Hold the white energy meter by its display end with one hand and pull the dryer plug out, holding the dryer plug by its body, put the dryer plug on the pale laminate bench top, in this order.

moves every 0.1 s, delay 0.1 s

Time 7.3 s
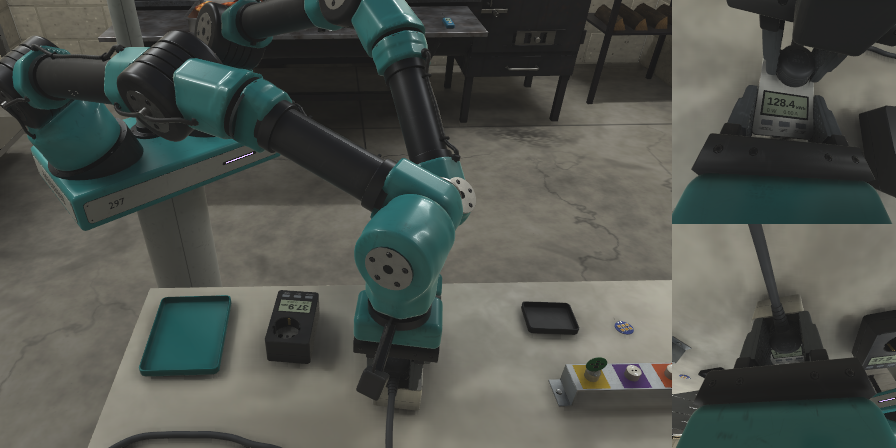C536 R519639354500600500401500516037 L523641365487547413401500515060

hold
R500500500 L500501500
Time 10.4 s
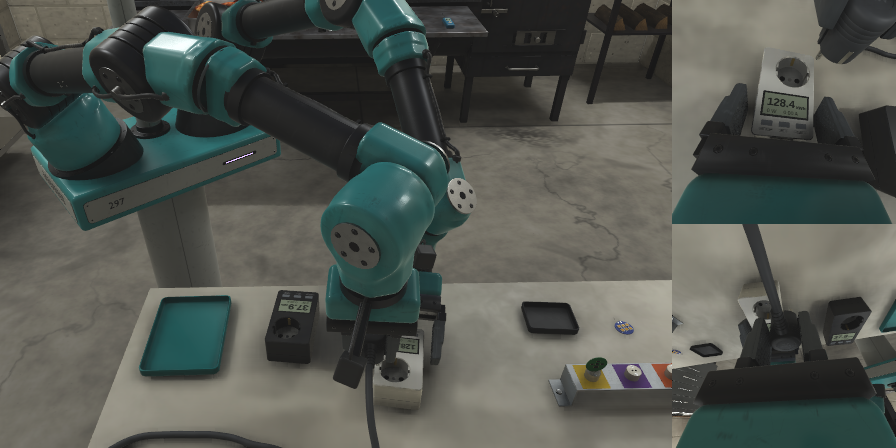C536 R510626354500599512400500506036 L523641365487547413401500515082

R478516494503493500500 L503476517
R484521496502495500500 L503470522
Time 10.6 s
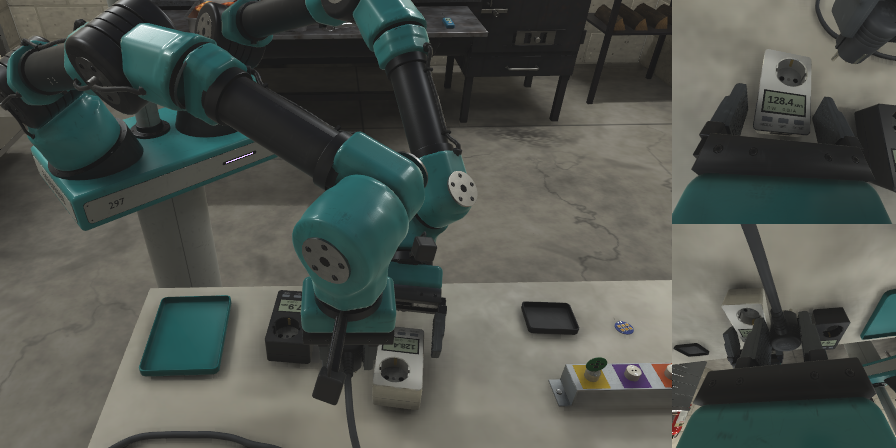C536 R505627352500599515400500500036 L523639366487547413401500515082

R491522498501497500500 L504465525
R495521498 L504467524
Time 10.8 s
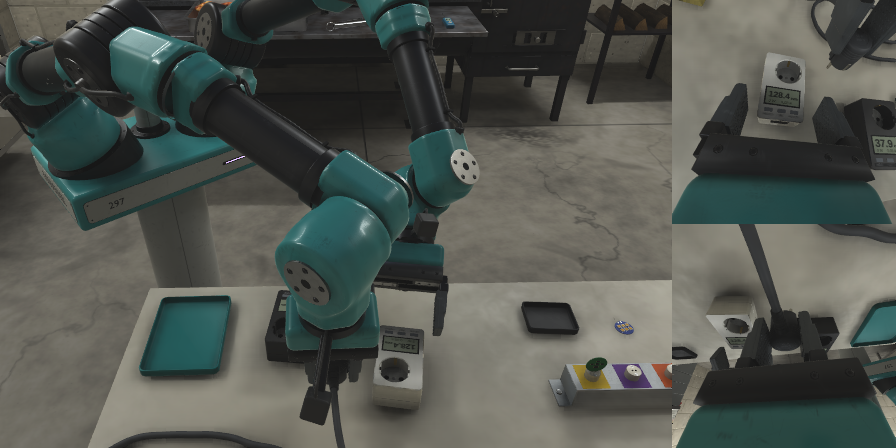C536 R500632351499599517400500495036 L524631372487546412401500514082

R498515499 L504469522
R500509500 L503475518
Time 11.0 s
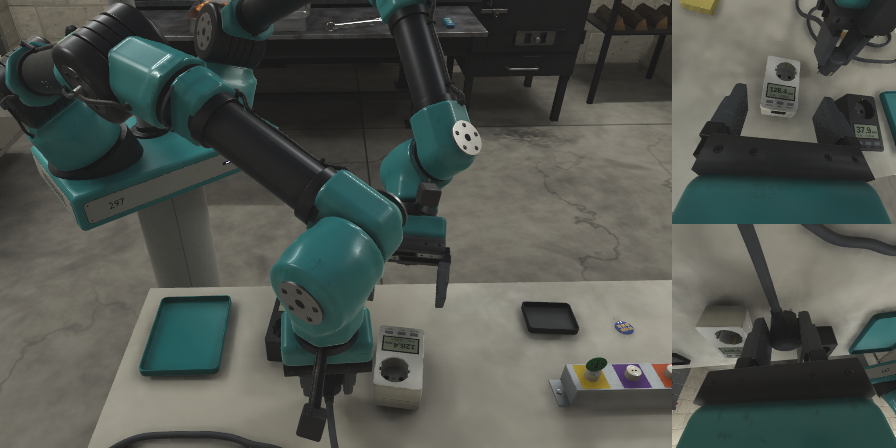C536 R499637351499598518400500494036 L525624377487546412401500515082

L502485511
R500501500
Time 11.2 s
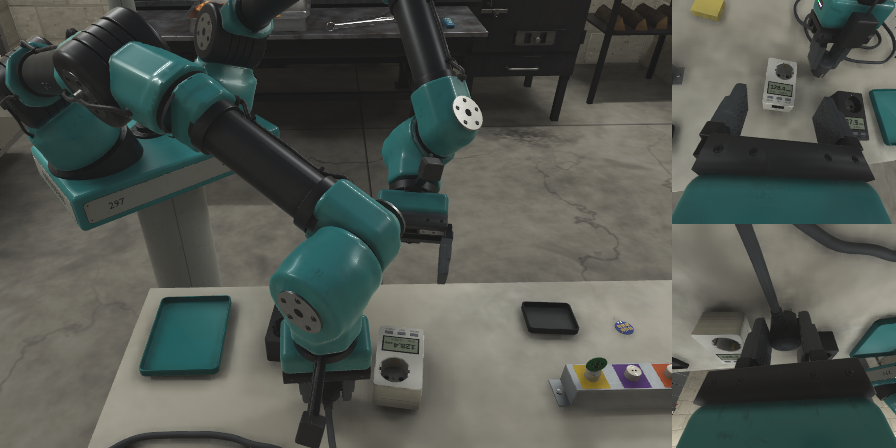C536 R499639351499598517400500494036 L526618381487546412401500515082

L500500500
hold
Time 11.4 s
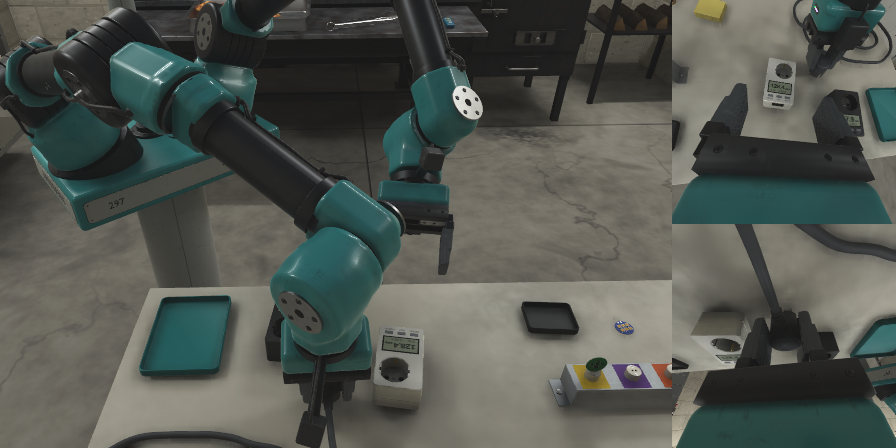C536 R499639351499598517400500494036 L526617382487547413401500515082

R500501500500500500523
hold
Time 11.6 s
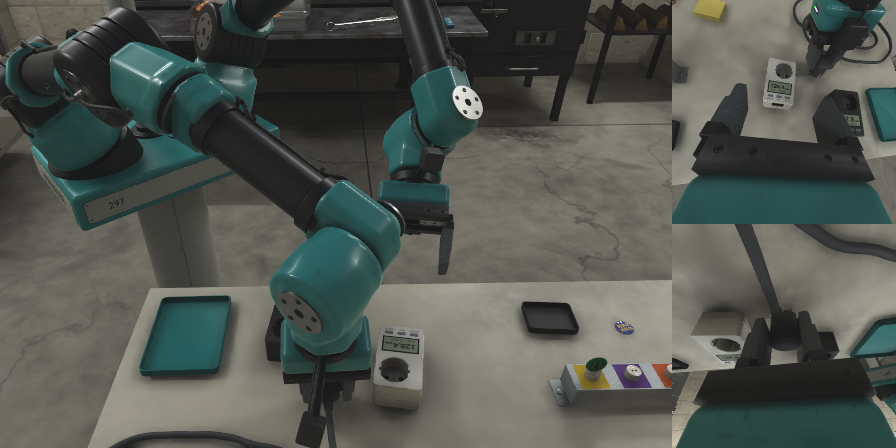C536 R499639351499598517400500494036 L526617382487547412401500515082

hold
hold
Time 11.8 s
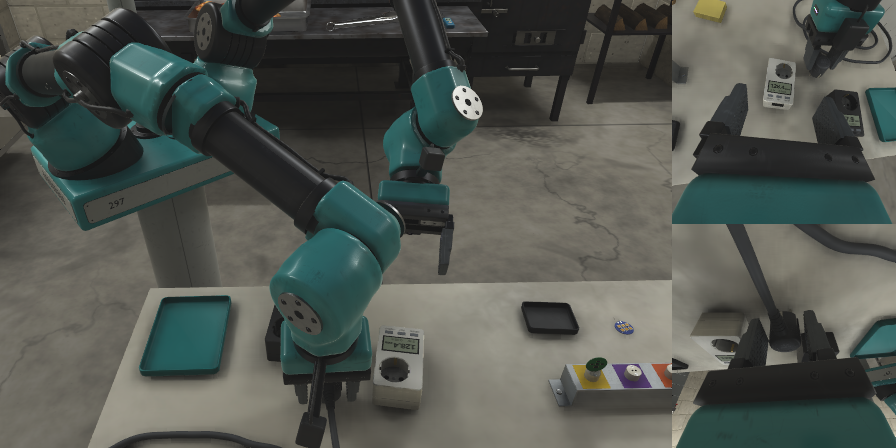C536 R499639351499598518400500494051 L526617382487547412401500515082

hold
hold
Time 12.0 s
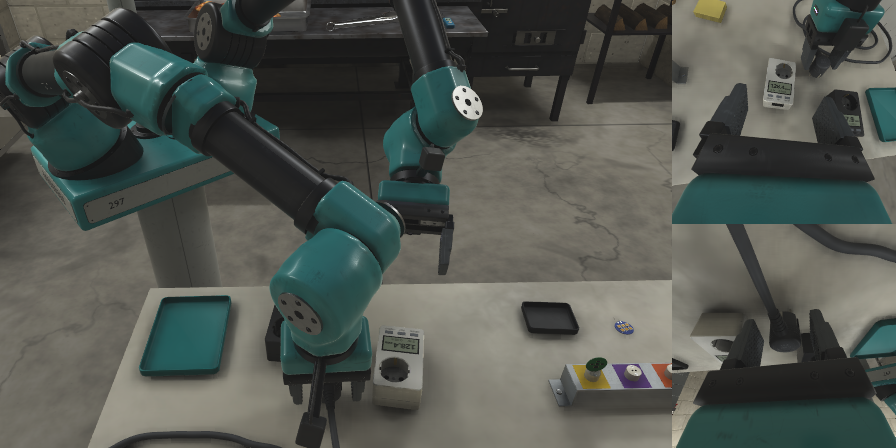C536 R499639351499598517400500494059 L526617382487547412401500515082

R500499500
R500492500
R500482500
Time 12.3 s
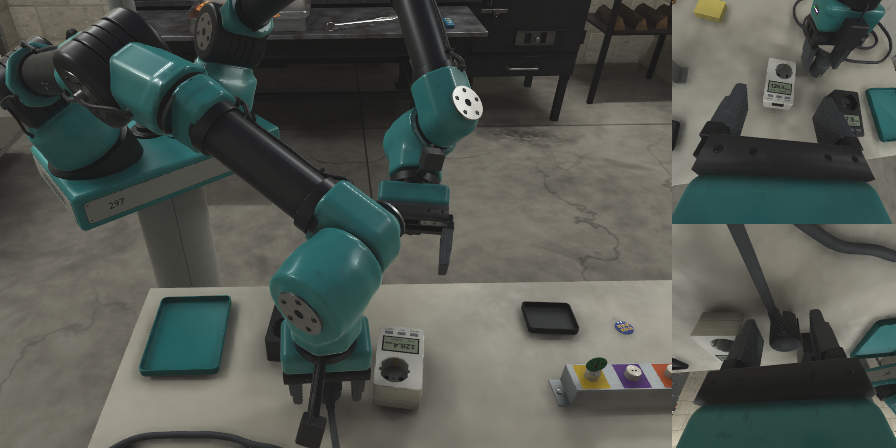C536 R499639351499598517400500494059 L526617382487547413401500515082

R500471501
R499464502
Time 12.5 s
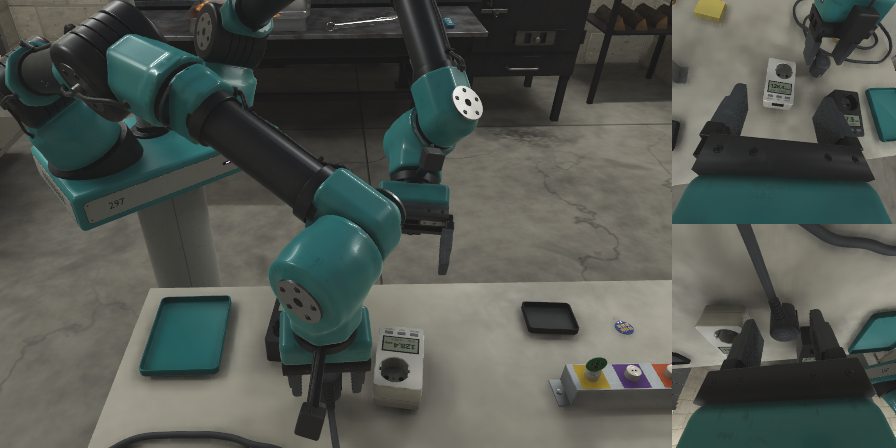C536 R499634351499598517400500494059 L526617382487547413401500515082

R497459503
R495459504
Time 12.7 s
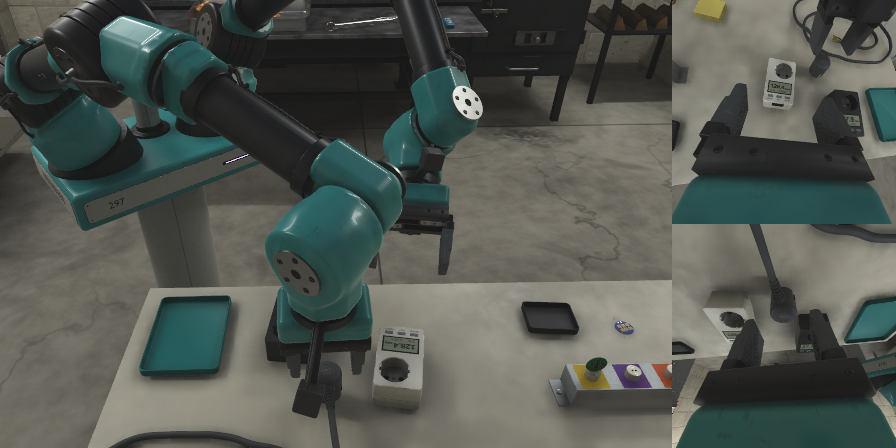C536 R498626351499598517400500494059 L526617382487547412401500515082

R494466505
R495475505
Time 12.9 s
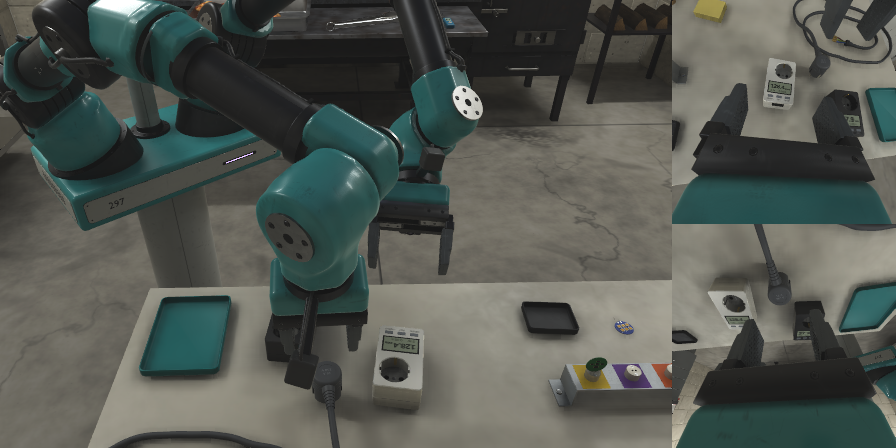C536 R497619352499599517400500494059 L526617382487547412401500515082

R497488504
R499496501
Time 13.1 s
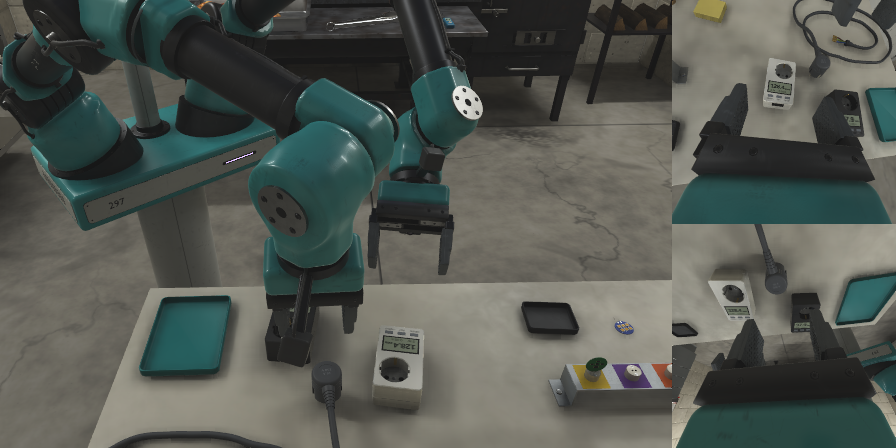C536 R496612353499598517400500494059 L526617382487547412401500515082

hold
hold
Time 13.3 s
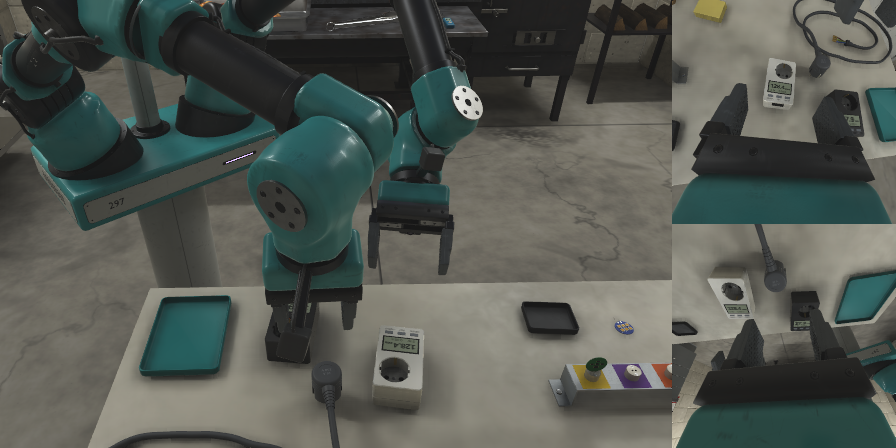C536 R496612353499598517400500494059 L526617382487547412401500515082

hold
hold
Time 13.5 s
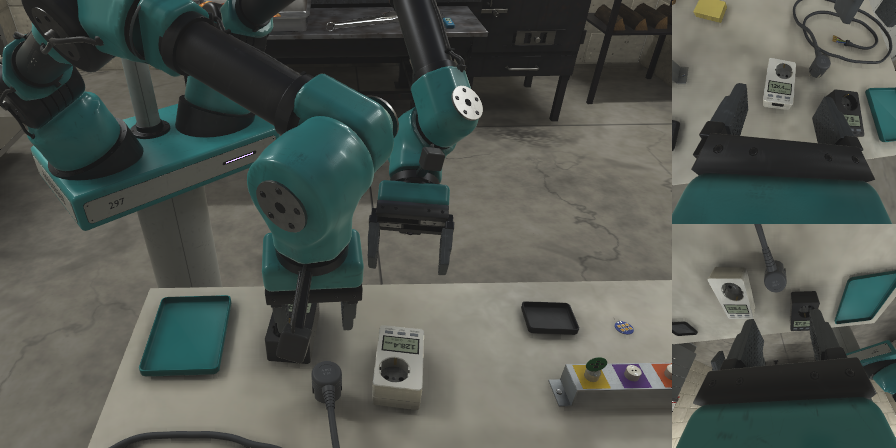C536 R496612353499598517400500494059 L526617382487547412401500515082

hold
hold
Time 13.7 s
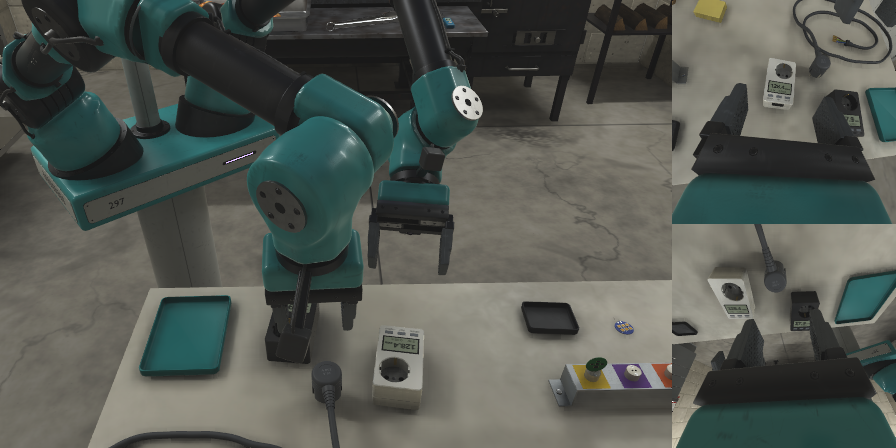C536 R496612353499598517400500494059 L526617382487547412401500515082

hold
hold
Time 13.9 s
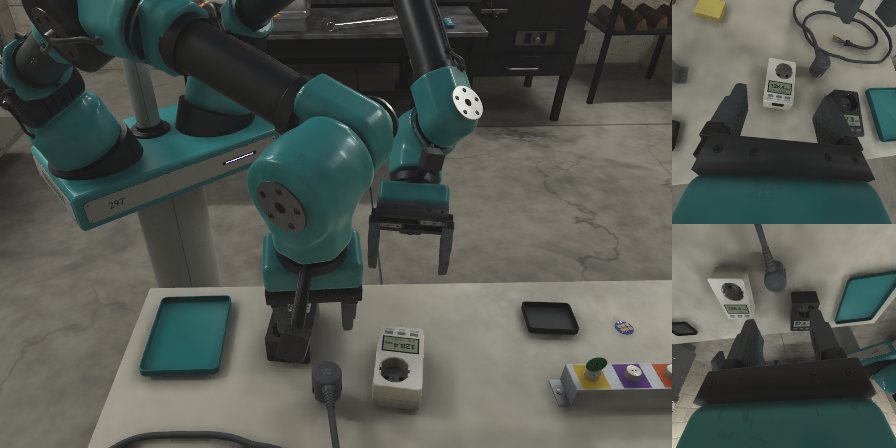C536 R496612353499598517400500494059 L526617382487547412401500515082

hold
hold
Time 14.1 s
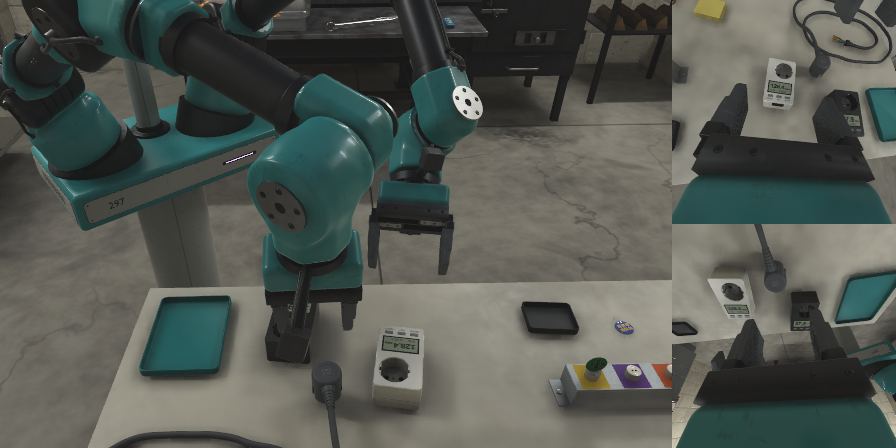C536 R496612353499598517400500494059 L526617382487547412401500515082

done
